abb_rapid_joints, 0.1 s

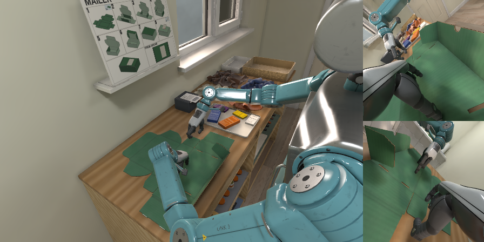R joints 55 29 -45 63 87 -69 -70, 562 -172 27, 6 9 -99, 15 98 10, 31, tips 16 14 111, 16 77 108, 6 43 74. L joints 45 17 -43 82 61 -72 -44, 493 44 14, 2 0 -100, -17 99 -1, 66, tips 15 9 124, 15 -101 125, 6 -44 74. Torso joints 304. Base. Camera 130 499 686, 49 -65 -58, -82 -57 -6
T_ROB_R: MoveAbsJ [54.6,28.7,-44.8,63.2,86.7,-69.0,-70.2], vmax, fine, tool0;
T_ROB_R: g_MoveTo 31.0;
T_ROB_R: Set_thumb [16.2,14.0,111.4];
T_ROB_R: Set_index [16.1,76.8,108.0];
T_ROB_R: Set_middle [6.2,43.3,74.0];
T_ROB_L: MoveAbsJ [44.6,16.9,-43.2,82.3,61.1,-72.0,-44.0], vmax, fine, tool0;
T_ROB_L: g_MoveTo 66.5;
T_ROB_L: Set_thumb [14.9,8.9,124.0];
T_ROB_L: Set_index [14.9,-101.4,124.8];
T_ROB_L: Set_middle [6.4,-43.8,74.3];
Set_torso [304.0];
Set_base [0.0,0.0,0.0];

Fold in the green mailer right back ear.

T_ROB_R: MoveAbsJ [54.0,27.2,-44.9,60.0,86.5,-67.8,-72.9], vmax, fine, tool0;
T_ROB_R: g_MoveTo 27.9;
T_ROB_R: Set_thumb [15.5,16.8,106.5];
T_ROB_R: Set_index [16.0,75.2,107.3];
T_ROB_R: Set_middle [5.6,43.3,74.2];
T_ROB_L: MoveAbsJ [43.7,16.9,-43.4,80.6,61.3,-71.0,-45.7], vmax, fine, tool0;
T_ROB_L: g_MoveTo 51.6;
T_ROB_L: Set_thumb [15.1,-6.0,126.9];
T_ROB_L: Set_index [16.9,-89.3,127.0];
T_ROB_L: Set_middle [6.4,-43.9,73.7];
